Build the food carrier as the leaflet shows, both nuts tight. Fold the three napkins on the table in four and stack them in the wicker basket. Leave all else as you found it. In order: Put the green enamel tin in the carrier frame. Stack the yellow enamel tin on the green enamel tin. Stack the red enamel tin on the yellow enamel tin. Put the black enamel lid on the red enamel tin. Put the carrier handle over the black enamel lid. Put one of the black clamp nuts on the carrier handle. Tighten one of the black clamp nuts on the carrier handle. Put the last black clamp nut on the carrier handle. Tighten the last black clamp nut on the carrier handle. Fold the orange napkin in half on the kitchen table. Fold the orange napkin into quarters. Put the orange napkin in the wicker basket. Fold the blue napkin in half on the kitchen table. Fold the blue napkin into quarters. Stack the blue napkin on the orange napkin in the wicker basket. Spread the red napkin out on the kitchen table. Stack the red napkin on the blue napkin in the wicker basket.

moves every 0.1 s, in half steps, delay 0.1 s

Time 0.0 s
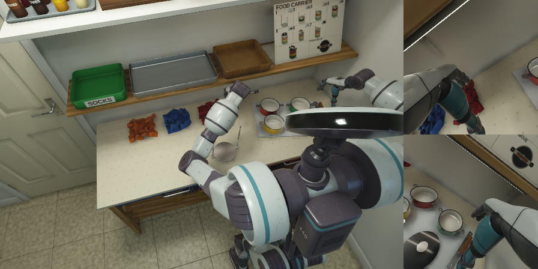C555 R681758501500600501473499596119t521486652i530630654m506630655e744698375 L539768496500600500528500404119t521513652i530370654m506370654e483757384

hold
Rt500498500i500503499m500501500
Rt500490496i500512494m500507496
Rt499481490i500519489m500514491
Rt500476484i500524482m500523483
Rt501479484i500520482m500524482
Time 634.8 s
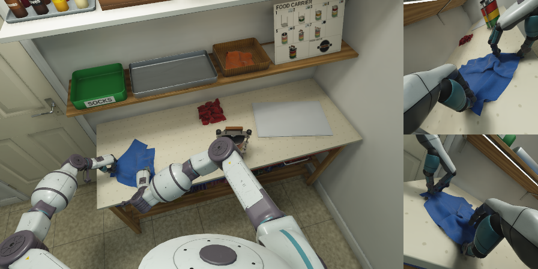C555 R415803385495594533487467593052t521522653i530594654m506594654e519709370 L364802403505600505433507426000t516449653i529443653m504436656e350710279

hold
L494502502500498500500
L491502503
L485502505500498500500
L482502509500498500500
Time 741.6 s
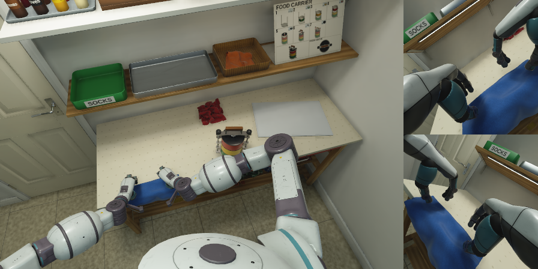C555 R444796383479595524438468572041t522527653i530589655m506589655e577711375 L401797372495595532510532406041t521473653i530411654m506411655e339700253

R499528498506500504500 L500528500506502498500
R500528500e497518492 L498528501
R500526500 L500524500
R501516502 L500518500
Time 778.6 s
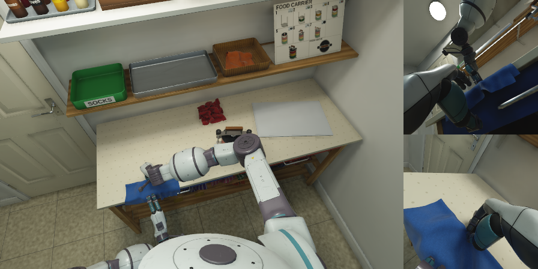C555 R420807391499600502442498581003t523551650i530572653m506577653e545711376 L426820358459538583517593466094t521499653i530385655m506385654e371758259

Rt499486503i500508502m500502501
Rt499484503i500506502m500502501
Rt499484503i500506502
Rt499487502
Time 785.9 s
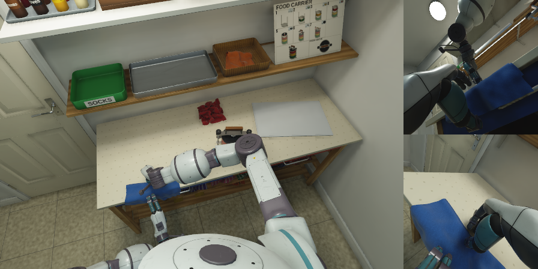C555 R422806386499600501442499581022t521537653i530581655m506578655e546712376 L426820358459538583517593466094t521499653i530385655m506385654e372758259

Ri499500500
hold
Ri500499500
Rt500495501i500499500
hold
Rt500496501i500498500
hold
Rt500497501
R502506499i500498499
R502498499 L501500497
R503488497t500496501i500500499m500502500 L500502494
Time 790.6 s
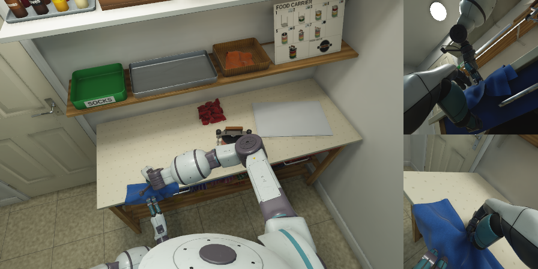C555 R422807385500600501442499581000t523555649i530569653m506569652e546712376 L427820355459538583517593466094t521499653i530385655m506385654e371759257

hold
Rt502512495i500488495m500496499
Rt502512496
Rm500496499
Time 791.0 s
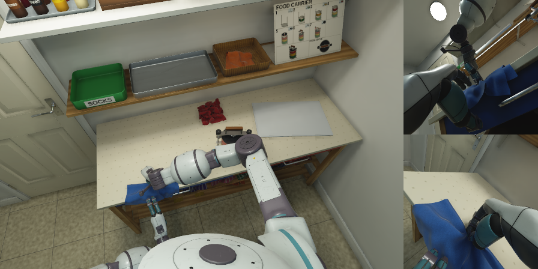C555 R422807385500600501442499581000t522556648i530567652m506568652e546712376 L427820355459538583517593466094t521499653i530385655m506385654e371759257

Ri499489496
Rm501495499
Rt502512495i499487495m501495498
Rt502513495m501495498
Rm500495498
R499502498
R500498500500498500500
R500494500i499486495m501494498
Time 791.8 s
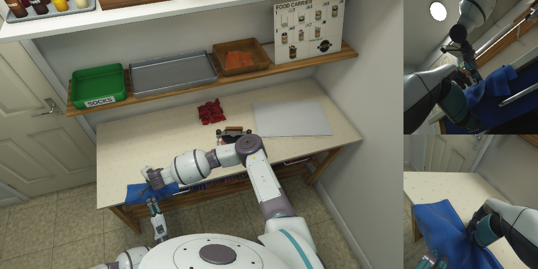C555 R422806385500600501441499581000t522556649i530568653m506567653e546712376 L427820355459538583517593466094t521499653i530385655m506385654e371759257

R500490500500496500500e501486504
R498488501t502514495e501484504
R499488503500496500500t503515494i499486494
R500490500500496500500i499486494m500494497
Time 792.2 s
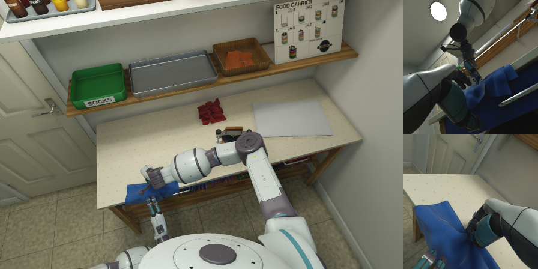C555 R422804385499600501439499580000t521556650i530567654m507566653e547710376 L427820355459537583517593466094t521499653i530385655m506385654e371759257

R501488502500496500500
R501488502500496500500
R501490502500496500500
R498490501
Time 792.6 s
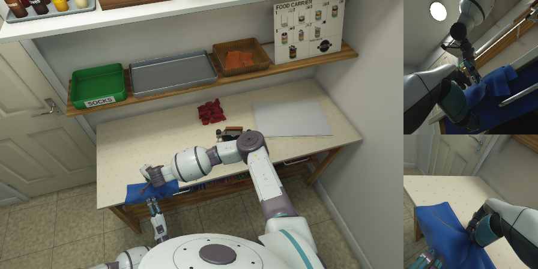C555 R422802386500600501437499578000t521556650i530567654m506566653e548708377 L427820355459538583517593466094t521499653i530385655m506385654e371759257

R498492501501498502500
hold
hold
hold
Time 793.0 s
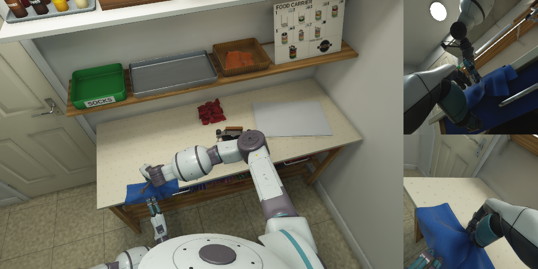C555 R422800386499600502436498577000t521556650i530567654m506566653e548708377 L427820355459538583517593466094t521499653i530385655m506385654e371759257

Rt503515494
hold
Ri499486494
hold
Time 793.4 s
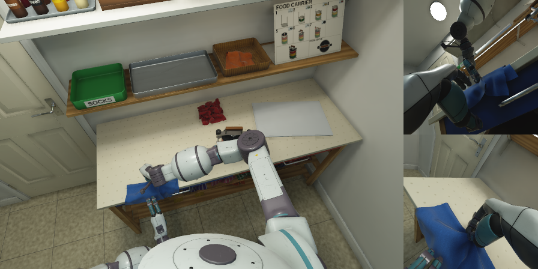C555 R422800386499600502436498577000t521556650i530567654m506566653e548708377 L427820355459538583517593466094t521499653i530385655m506385654e371759257

hold
hold
Ri499486494
hold
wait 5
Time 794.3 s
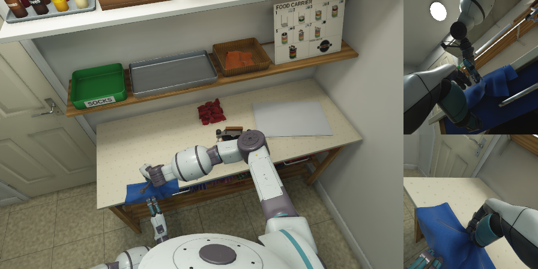C555 R422800386499600502436498577000t520556650i530566654m506566653e548708377 L427820355459538583517593466094t521499653i530385655m506385654e371759257

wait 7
Rt504516493
hold
hold
hold
hold
hold
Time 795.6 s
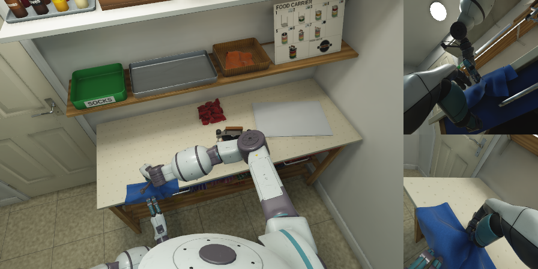C555 R422800386499600502436498577000t520556650i530566653m506566653e548708377 L427820355459538583517593466094t521499653i530385655m506385654e371759257

hold
hold
hold
hold
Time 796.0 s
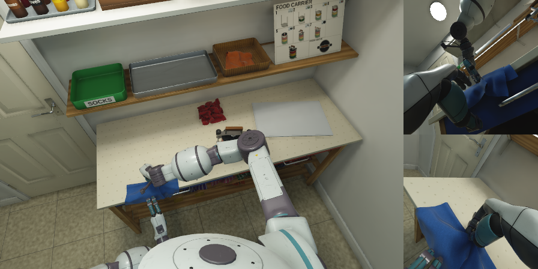C555 R422800386499600502436498577000t520556650i530566653m506566654e548708377 L427820355459538583517593466094t521499653i530385655m506385654e371759257

hold
hold
hold
hold
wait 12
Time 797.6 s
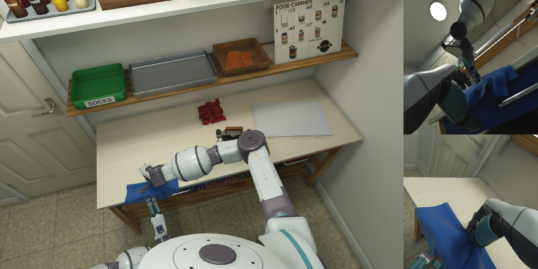C555 R422800386499600502436498577000t519556650i530566653m506567654e548708377 L427820355459538583517593466094t521499653i530385655m506385654e371759257

hold
R500500500500494500500
R500500500500486500500 L501498502t500497500i500502500m500502500
R501502502500478500500e508482505 L502492512i500501500m500501500
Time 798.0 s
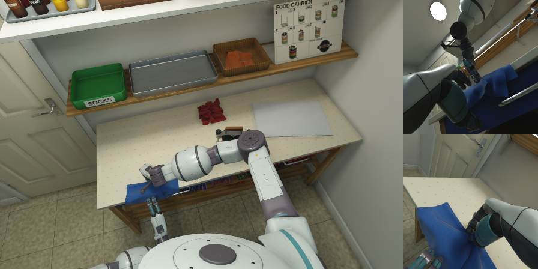C555 R422800386499600502435498576000t519556650i530566653m506567654e549707377 L427820355459538583517593466094t521499653i530385655m506385654e371759257

R501504502500474500500 L502486523t500492501i500504501m500502500
R501504502500472500500 L498486530t500496500i500502500m500502500e499490520
R498502501499470503500 L493490534t500495500i500504500m500505500
R499502503499470503500 L490492538t500497500m500505500
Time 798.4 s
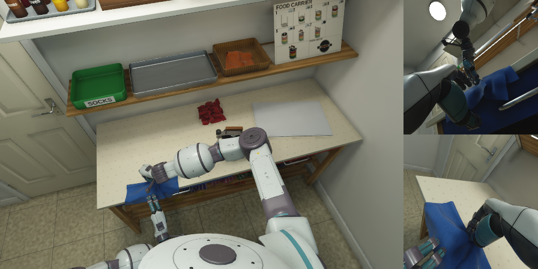C555 R422801386499600502422498563000t519557650i530566653m506567654e550704378 L427818359459538583517593466085t521493653i530388655m506387654e371758259

R500506500499470503500 L491498535t500496500i500504500m500505500
R500504500500470500500e494466506 L491496533i500504500m500505500
R498502501500470500500 L494498530i500504500m500505500
R498500501498476501500 L495500523i500501500m500501500
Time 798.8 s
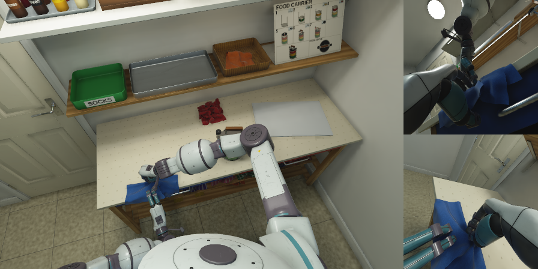C555 R422802386498600502410497544000t519557650i530566653m506567654e550699379 L424817367459538583517593466077t521489653i530392655m506393654e371757262

R500502500498482501500 L497500514t500493500i500504500m500502500
L496496508t500499500i500501500
L498492501t500497500i500504500m500505500
L502492495t500498500i500504500m500505500
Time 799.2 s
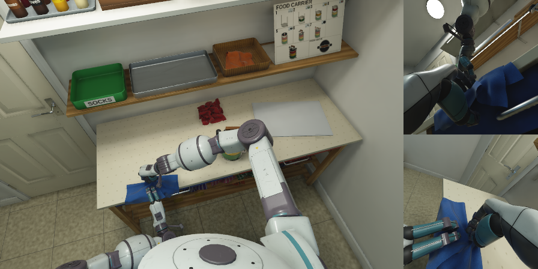C555 R421802386497600501405497531000t519557650i530566653m506566654e548693380 L424817370459538583517593466070t521486653i530395655m506395655e372757264

L504492492t500496500m500505500
L503492490t500496500i500505500m500505500
L502490489t500496500i500505500m500505500e492494501
L504492488t500497500i500505500m500505500
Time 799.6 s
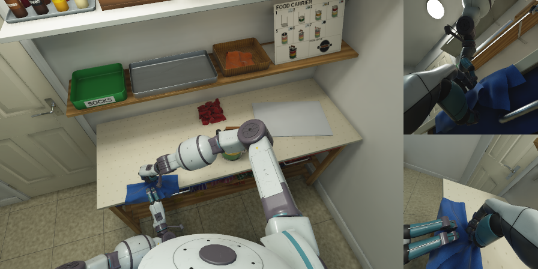C555 R421802386497600501405497532000t519557650i530566653m506566654e548693380 L424815369459538583517593466062t521483653i530400655m506401655e371756263

L503492490t500496500i500505500m500505500
L503492490t500496500i500505500m500505500
L502492493t500496500i500506500m500505500
L502492493t500496500i500506500m500505500
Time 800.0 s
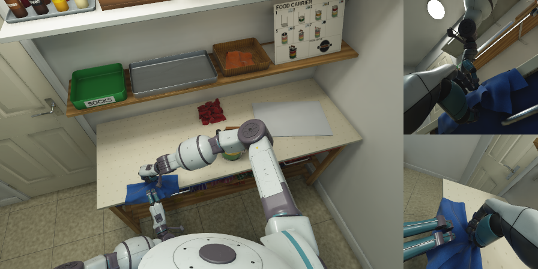C555 R421802386497600501405497532000t519557650i530566653m506566654e548693380 L425813367460538583517593466053t521479653i530405655m506407655e370755263

L502492495t500496500
L502494495t500496500
L501498497t500499500i500502500
Lt500495499i500505499m500502499
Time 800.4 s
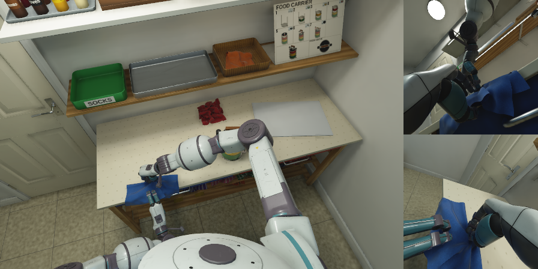C555 R421802386497600501405497532000t519557650i530566653m506566654e548694380 L425812365459538583517593466041t521474653i530412655m506412655e369755262

Lt500498500i500501500m500500499
Li500499500m500499500
hold
Lm500500501
hold
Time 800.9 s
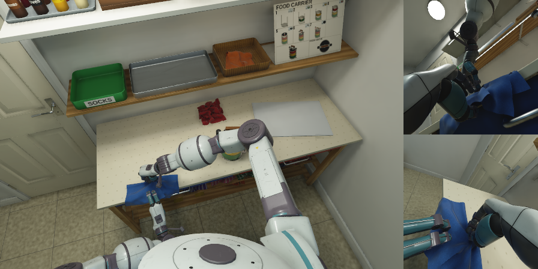C555 R421802386497600501405497532000t519557650i530566653m506566654e548694380 L425812365459538583517593466038t521472653i530413655m506412654e369755262

hold
L500498500t500498500i500502500m500501500
L501496497t500497500
L501494497t501489498i500507499m500504499
L501496496t500498500i500503500m500503500
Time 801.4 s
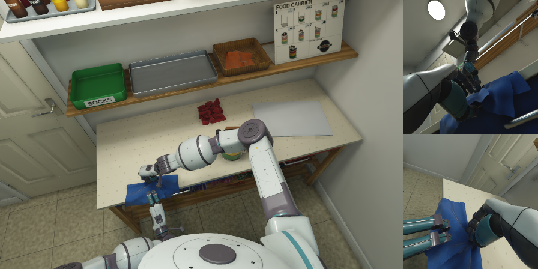C555 R421802386497600501405497532000t519557650i530566653m506566654e548694380 L425811365459538583517593466035t522470653i530414655m506413655e369755262

L501496496t500496500i500505500m500505500
Lt499502500i500499500m500501500
Lt500495499i500504499m500502499
L502500499t500501500i500501500m500501500
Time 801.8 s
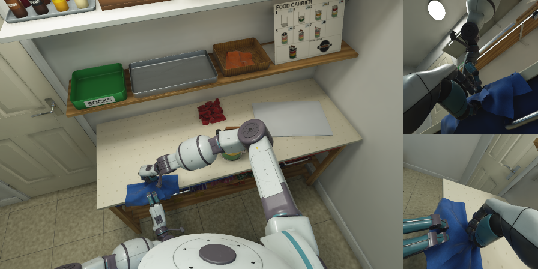C555 R421802386497600501405497532000t519557650i530566653m506566654e548694380 L426810364459538583517593466027t522465653i530419655m506418654e368754261

Lt500498501i500503501m500504501
L501500497t500498501i500502501m500504501
Lt500499500i500501500m500501500
Lt500493499i500506499m500503499
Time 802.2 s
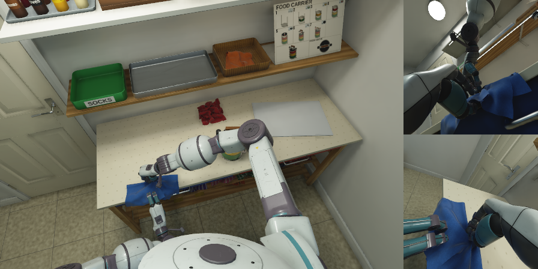C555 R421802386497600501405497532000t519557650i530566653m506566654e548694380 L426810364459538583517593466023t522464653i530421655m506421655e368755261

Lt499499500i500501500m500501500
Li500502500m500502500
L500502500m500499500
L502502499t500496499i500503499m500502499
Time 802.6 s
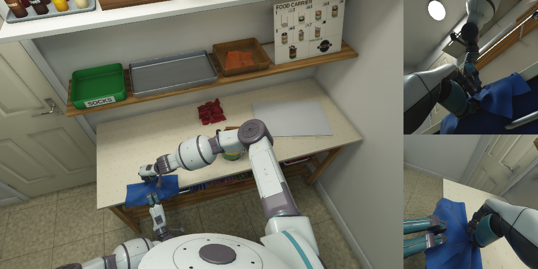C555 R421802386497600501405497532000t519557650i530566653m506566654e548694380 L426810364459538583517593466018t521461653i530424655m506423655e368755261

L501504497t500499500i500501500m500502500
L501506497t500496500i500504500m500504500
L501506497t500497500m500504500
Lt500496500i500505500m500505500
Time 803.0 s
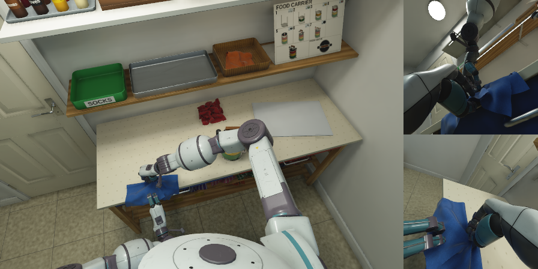C555 R421802386497600501405497532000t519557650i530566653m506566654e548694380 L426811363459538583517593466014t521460653i530426654m506424654e369755261

L500502500t500496500i500505500m500505500
Lt500496500i500505500m500504500
Lt500496500i500506500m500505500
Lt500496500i500506500m500505500
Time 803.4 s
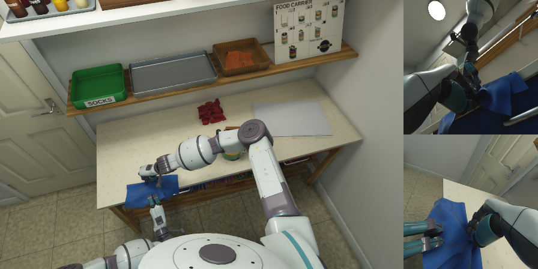C555 R421802386497600501405497532000t519557650i530566653m506566654e548694380 L426812363459538583517593466003t521455653i530431655m506431654e369755261

Lt500495500i500507499m500505500
Lt500495500i500507499m500505500
Lt500493500i500504499m500506500
Lt501490497i499509497m500504498
